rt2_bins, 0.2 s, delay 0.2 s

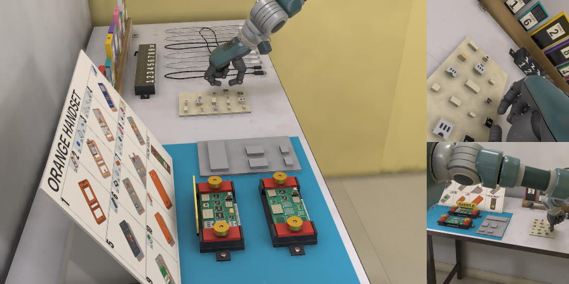R 504 -448 25, 0 -17 -98, 100 -7 1, 8, tips 17 31 106, 18 63 108, 7 43 74, -10 41 65, -22 39 60. Base. Camera 631 740 616, -7 -84 -54, -100 9 -2

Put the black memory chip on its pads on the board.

0 128 128 123 128 128 127 235 128 128 128 128 128 128 128 128 128 128 128 128 128 128 128 128 128 128
